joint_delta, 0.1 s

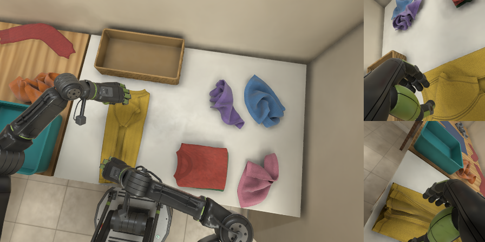R joints 82 46 -86 124 89 -52 -7, 353 -36 112, 1 5 -100, 12 99 5, 80, tips 15 -1 125, 21 94 125, 4 94 126, -13 95 122, -27 94 107. L joints 83 12 -73 52 90 -70 -41, 624 28 122, 6 13 -99, -27 96 11, 25, tips 16 -30 123, 21 -69 125, 4 -71 125, -13 -73 122, -27 -75 109. Torso joints 349. Base. Camera 443 -265 897, 19 3 -98, 16 -99 0

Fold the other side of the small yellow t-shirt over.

R500473494496490492511501t500500500i500501500m500500500r500500501l500502500 L496504506476495513545511t499509501i500497500m500499501r500500500l500500500
